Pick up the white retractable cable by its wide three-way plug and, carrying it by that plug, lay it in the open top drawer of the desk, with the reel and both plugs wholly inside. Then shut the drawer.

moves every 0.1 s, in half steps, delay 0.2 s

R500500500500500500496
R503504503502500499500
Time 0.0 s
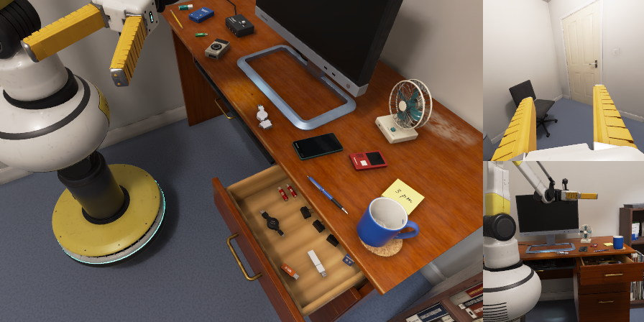C552 R443566338467507406406495533111e379502415

R509510510504498501491
R523522523509494502500
R535538536515490500487
R547552549521488500500
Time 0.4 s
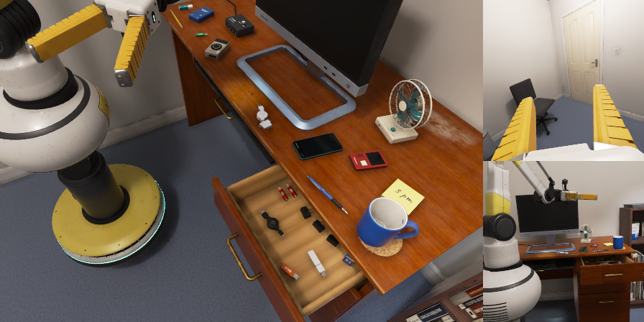C552 R445568340469510406405493531105e380502416

R555560557525486501496
R561566564529484500500
R564568565529482500495
R562568566529482500500
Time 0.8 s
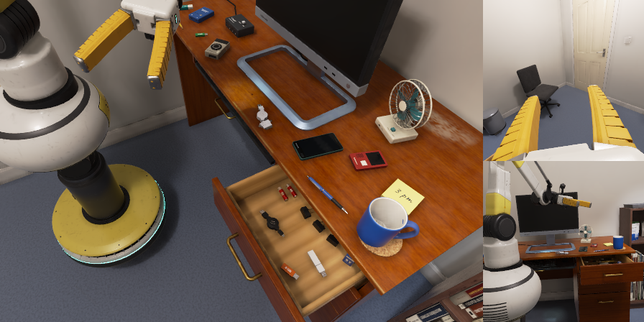C552 R456580352478525406403488520094e385503417

R564568565531484500495
R564568567531484500500
R564570567532482502496
R562568566530482502500
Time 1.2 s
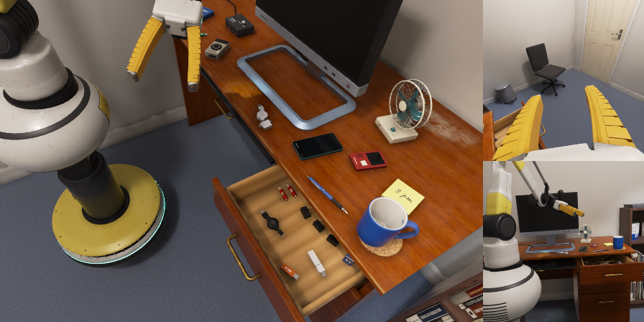C552 R469594366489543410401485506085e392505420

R564568565531482500495
R564568567531482500500
R562566568531484500495
R562568568531484500500
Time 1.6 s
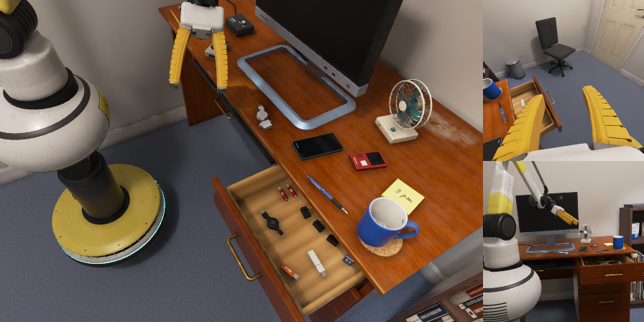C552 R480607378497557418402484492077e397507422

R564566565529482500495
R564568567531482500500
R562568568531482500496
R562566566531482500500
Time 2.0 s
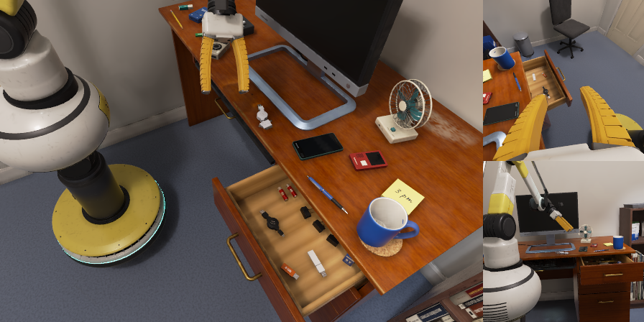C552 R493621392505572431403486478069e405510424

R562566568532482502495
R564566567530482502500
R564568567529482500500
R556562561529484498500
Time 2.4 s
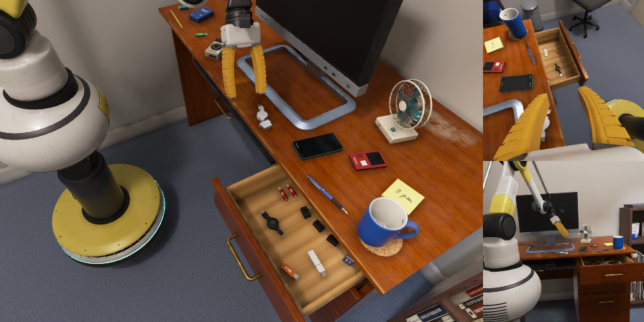C552 R508636408512586450408491462061e417518427

R551554557527486499500
R538540541521490500500
R526526528515492500500
R514514513
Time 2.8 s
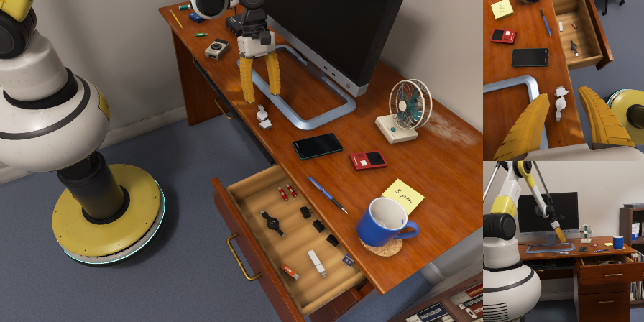C552 R518648419515593466412498453061e425524428

hold
hold
hold
hold
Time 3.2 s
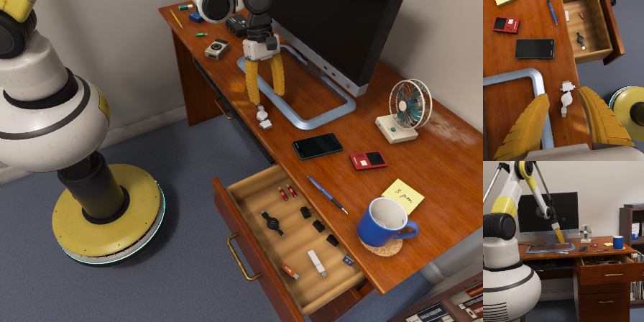C552 R520650421516594470413499451061e426525428

R500502500502500499497
R501510496500498500500
R501520489500496500492
R504540478500494500500
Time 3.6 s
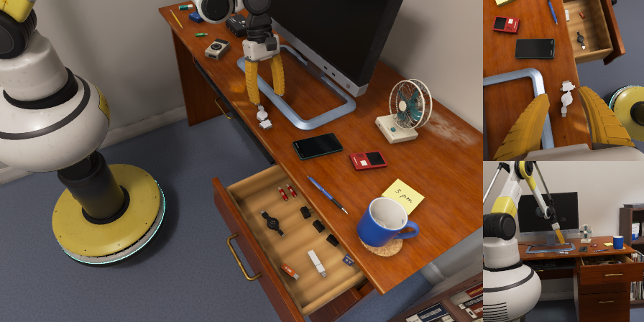C552 R520650421517594470413500451061e427525428

R504556470500492500494
R504560470500492500500
R504552476500492500500
R505544482
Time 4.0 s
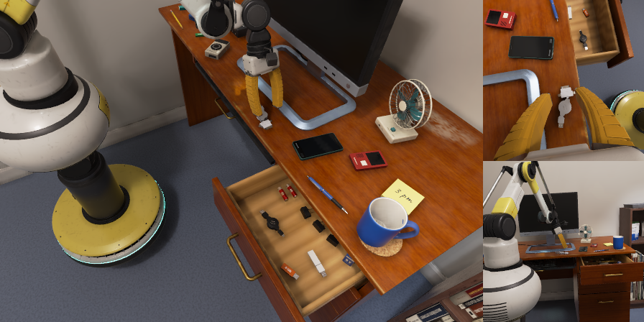C552 R520659416518594471415500447050e430529426

R506538486
R506530490
R502522493
R501512498
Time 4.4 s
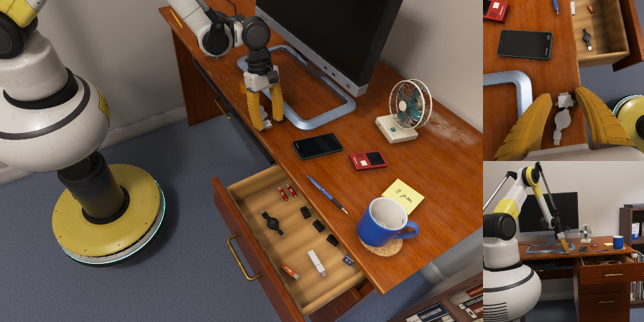C552 R522669412519594471417500445050e437536425

R502504499
R502502499500500500490
R502502499500500500490
R502502499500500500490
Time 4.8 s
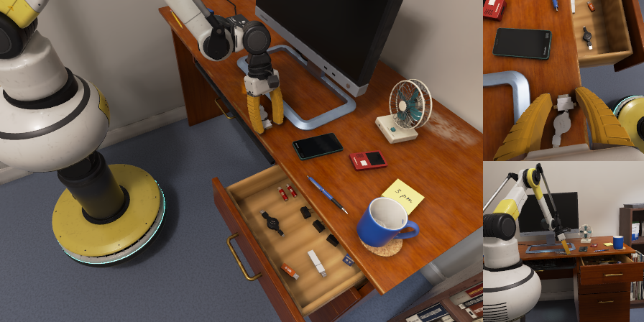C552 R522670412519594471417500445050e438537424

R500504500500500500490
R499502498500500500490
R499502498500500500490
R499502498500500500490
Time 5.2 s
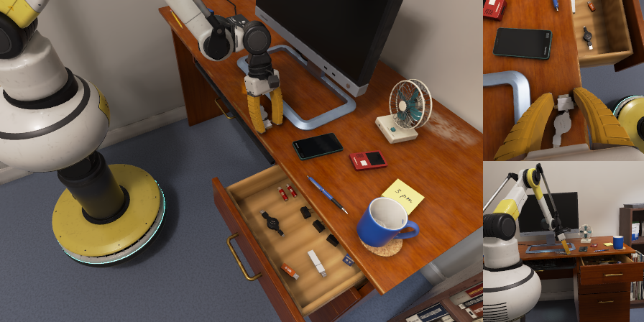C552 R522670412519594471417500445042e438537424

R500502500500500500487
hold
hold
R500500500
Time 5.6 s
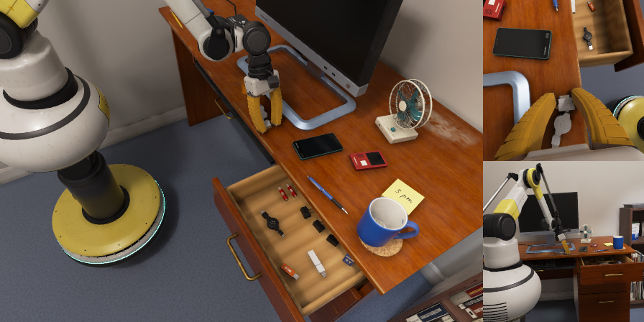C552 R522670412519594472417500445028e438537424

hold
hold
R500500500500500500494
hold
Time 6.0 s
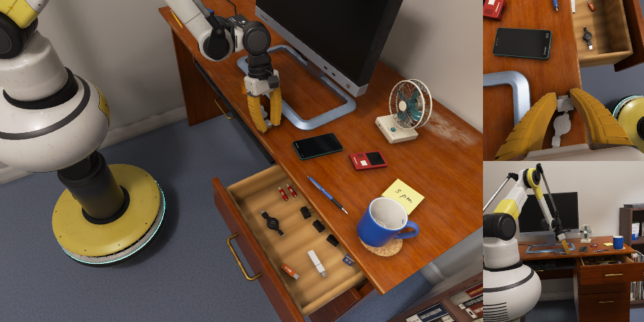C552 R522670412519594472417500445027e438537424

hold
R500490500
R500478500
R498458494
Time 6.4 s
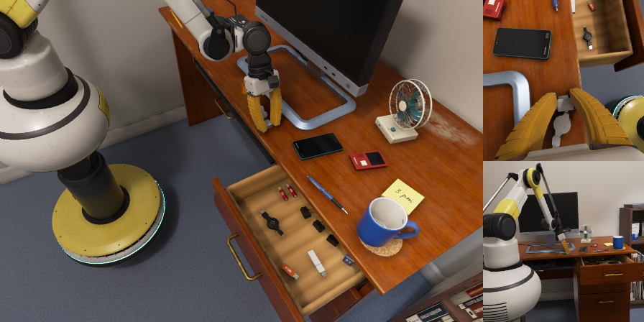C552 R522670412519594472417500445027e437537424

R498440486
R497428468501502496500
R496424449502502493500
R495426429504502493500
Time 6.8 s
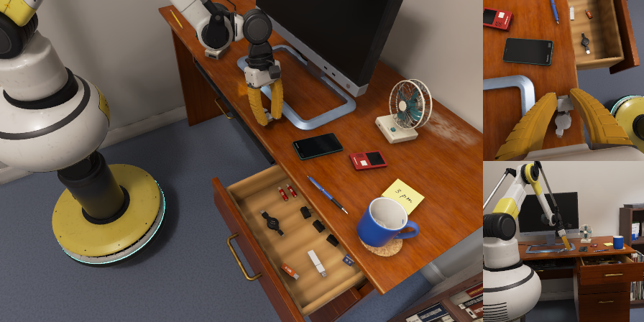C552 R522658409519594472416501445027e431529422

R498438418506504492500
R505462405506504490500
R509484398504504491500
R513502395502502491500
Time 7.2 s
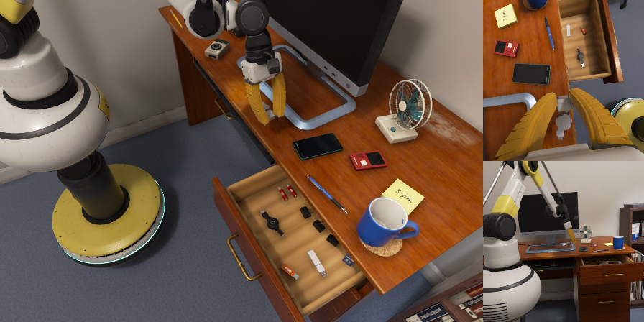C552 R521646395523594475415507447027e423522416

R517514396502502493500
R516520394502504493500
R518524393502504493500
R517524396502502493500
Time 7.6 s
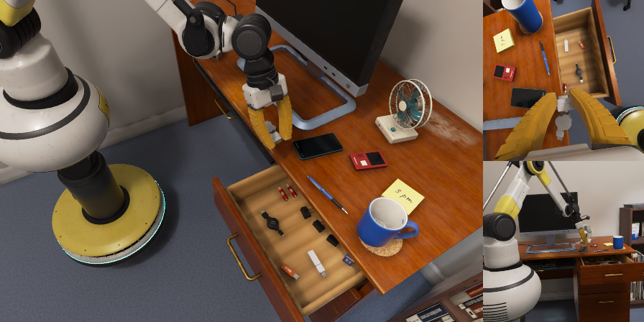C552 R524647373527593477415513449027e423523407

R518524398502502493500
R514520409502502493500
R512516422502502493500
R507512444
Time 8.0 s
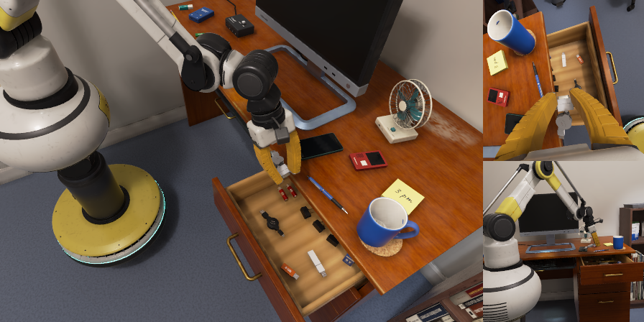C552 R528652351531593479415517451027e427529396

R505508465501502498500
R503504487
R501500496
hold
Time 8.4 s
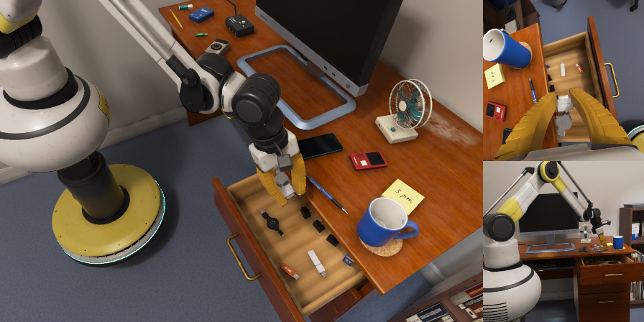C552 R529654341533592480415521452027e429533389

hold
R501510498
R502524493
R507548488
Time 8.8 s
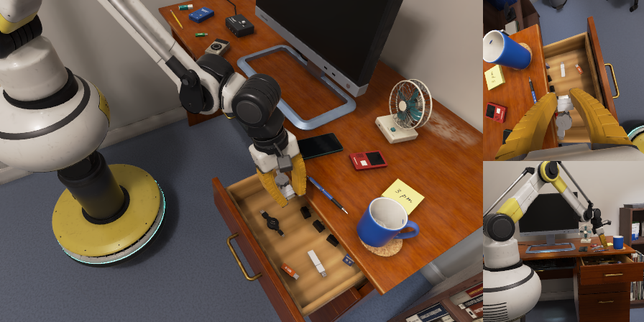C552 R529655341533592480415521452027e429534389

R510566485
R513576486
R514582492
R516582498
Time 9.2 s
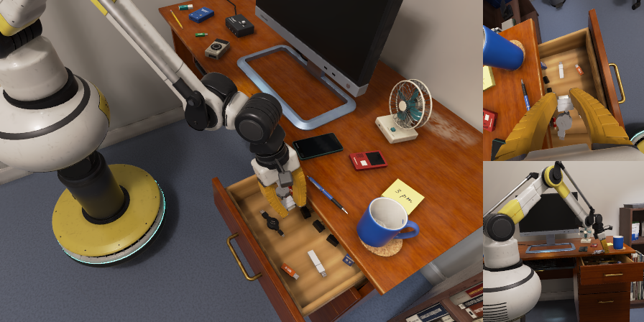C552 R531665338534592480415521452027e433540387

R517580502
R517576502
R520572497
R522564490
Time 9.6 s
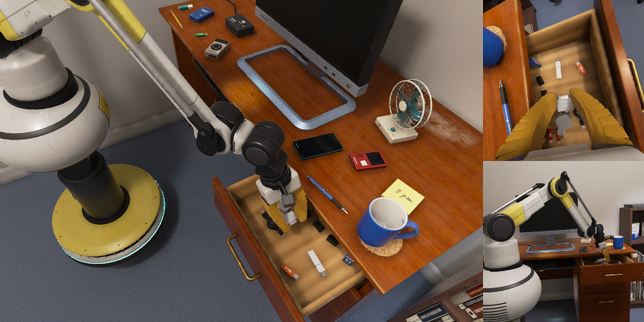C552 R535684338534592480415521452027e442556383

R521556486
R520548484
R520542482
R515534486
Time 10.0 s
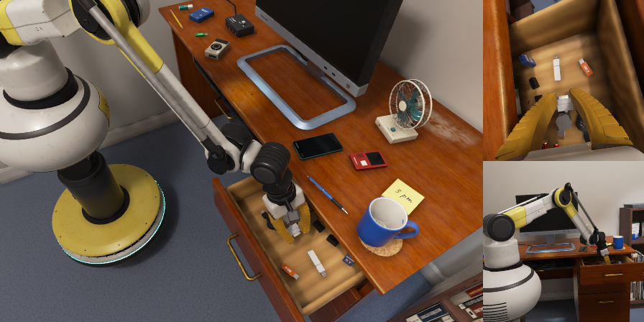C552 R539695336533592480415520452027e445566381

R512528491
R509522493
R507518494499500498512
R505510496
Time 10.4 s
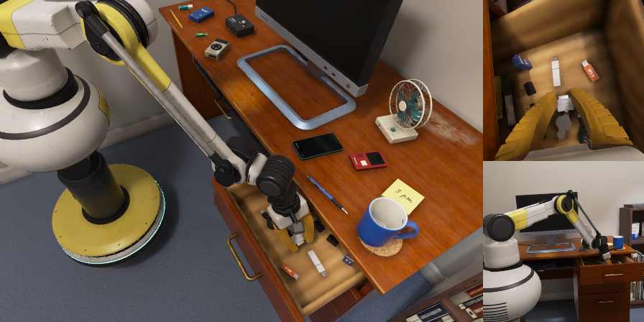C552 R542703333533592480415520452027e447577380

hold
hold
hold
hold
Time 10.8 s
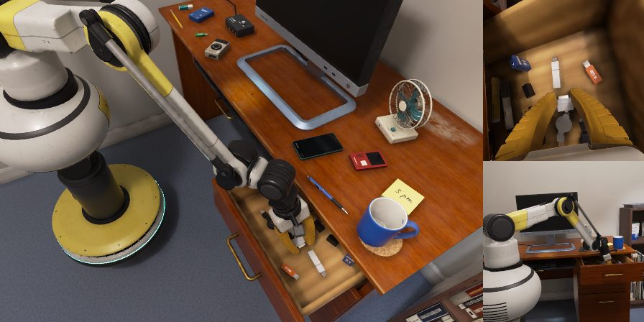C552 R543704332534592480415521452038e448578379

hold
hold
R496490501
R490476503
R483456505502500501500
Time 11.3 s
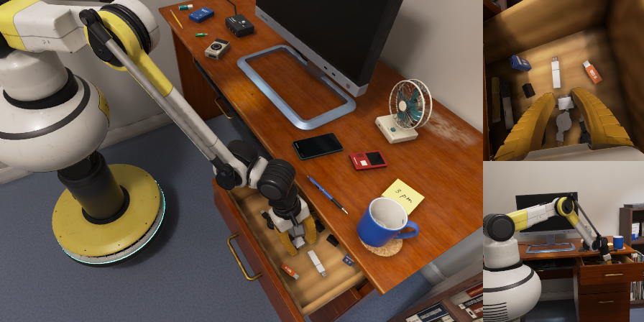C552 R543704333534592480415521452038e448578379

R476440504504500501500
R464424504508498500500
R451412501513496501500
R441406496517496502500
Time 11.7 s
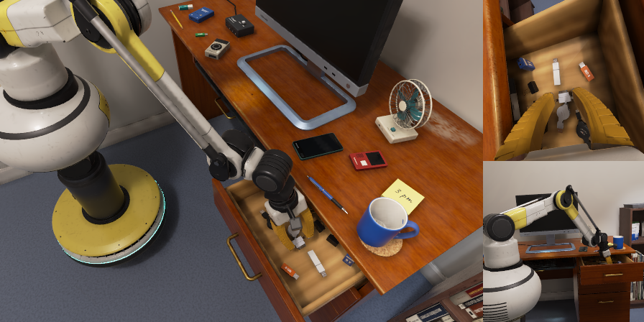C552 R538692333534592483415522452038e444565379

R435412489519496501490
R424430473519494501500
R415454455519494501479
R411476439521494500500
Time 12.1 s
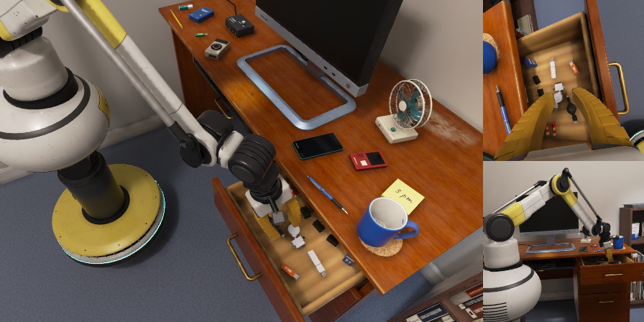C552 R524674331534594495416528453038e433547376

R409490432519496501470
R409498432519496501500
R411506433519494501491
R424528442517494502500
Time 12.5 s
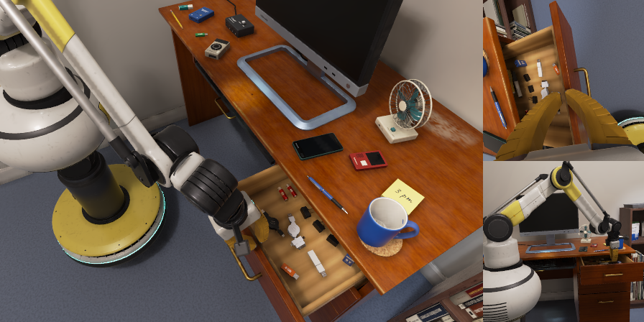C552 R505671318534594509418534454008e423544366

R442554456513496503500
R473578476
R496588493
R509588504
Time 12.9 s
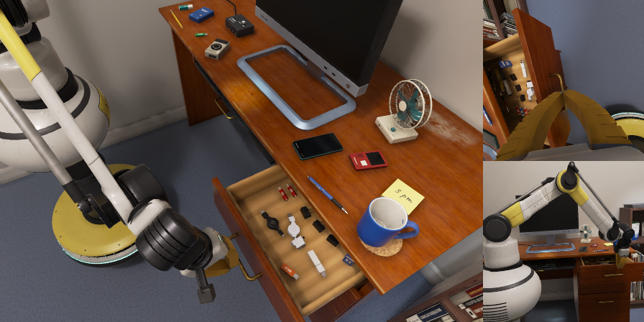C552 R493680309533593518419538455000e419552356

R510580508
R507560504
R505536503
R502518501
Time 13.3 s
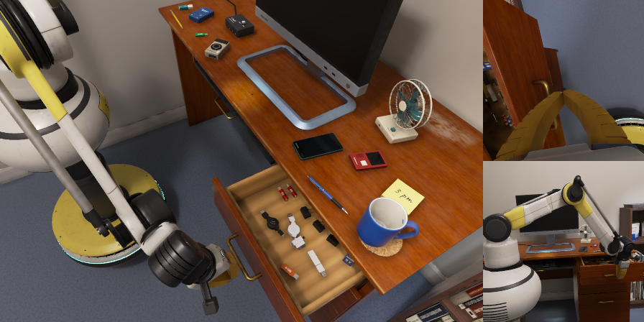C552 R495697310533593518419537455000e424565352

hold
hold
hold
R502498501
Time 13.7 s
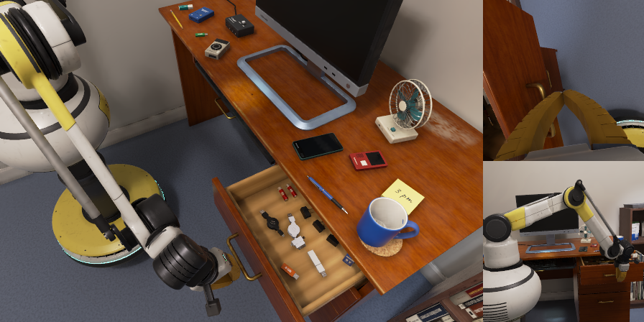C552 R495699310533593518419537455000e424567352

R505500503
R509500504
R514500506
R520500511502500499500
R523500515501500498500
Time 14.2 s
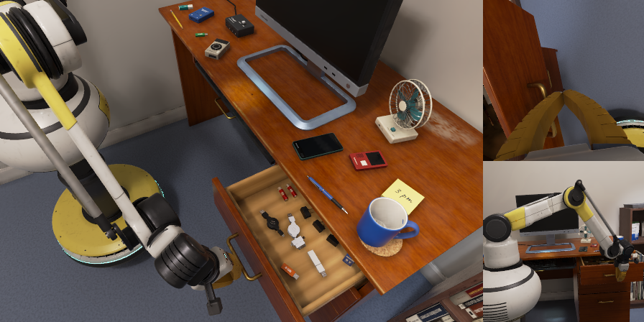C552 R497699310532593518419537455000e425567353

R525500514
R530498517
R532498518
R532500518
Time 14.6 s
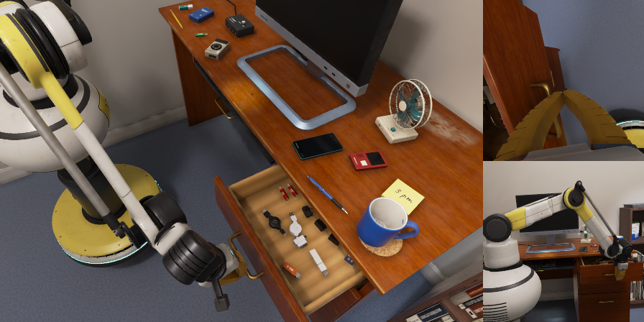C552 R501699313533592519419538455000e427568354

R532500518501500498500
R530498517
R531498516
R532498518
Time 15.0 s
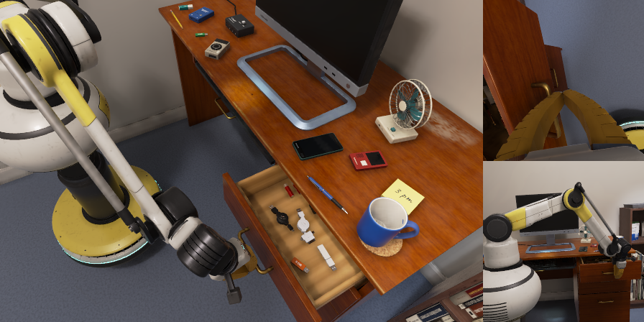C552 R506699316534592519419538455000e429569356

R532498518501500498500
R530500517
R532498518
R532498518
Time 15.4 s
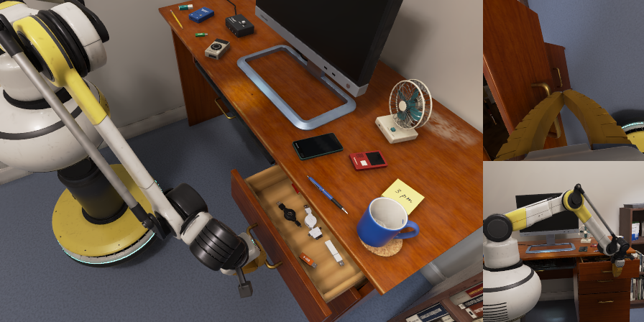C552 R513699319535592520420540455000e432571358

R531498516
R530498517501500498500
R531498516
R532498518
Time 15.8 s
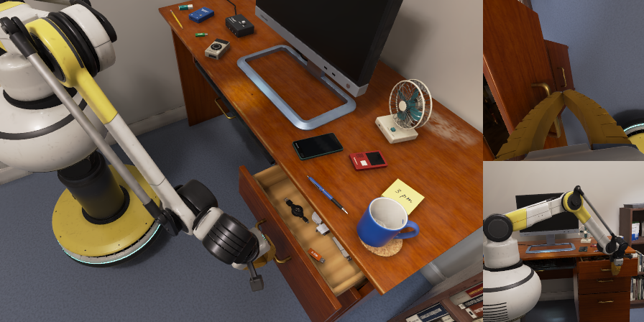C552 R518699322534592520420540455000e434572360

R530498517
R530498517501502498500
R531498516
R532498518
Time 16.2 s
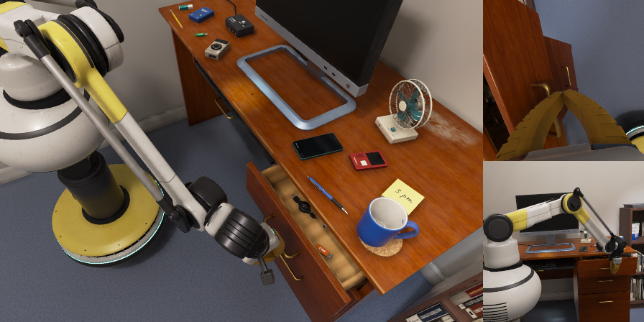C552 R524699326535591520420541455000e437575363

R531498516499500498500
R531498516
R531498516501500498500
R530498517
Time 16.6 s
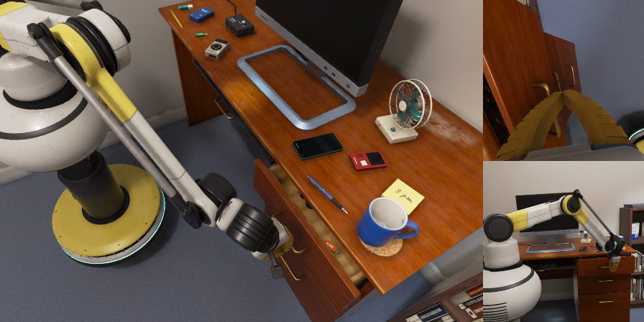C552 R529699329536591520420542456000e438576364

R530498517
R532498518
R530498517501500498500
R527498515
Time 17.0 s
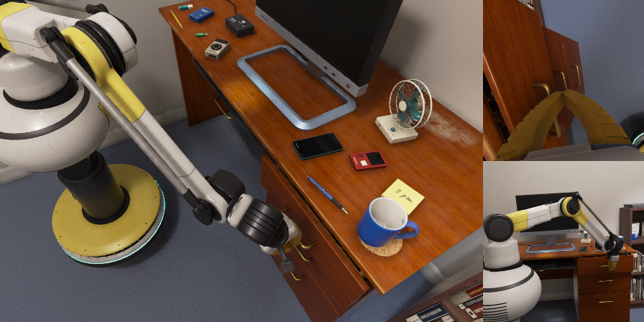C552 R536699332537591521421542456000e441580367

R522498513
R520498511
R512498507
R507498504
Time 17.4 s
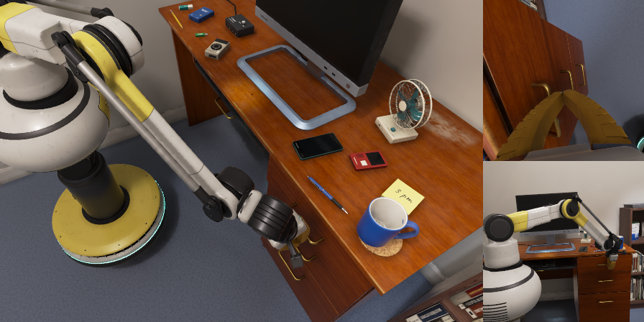C552 R541699335538590521421543456000e442582369

hold
hold
hold
hold
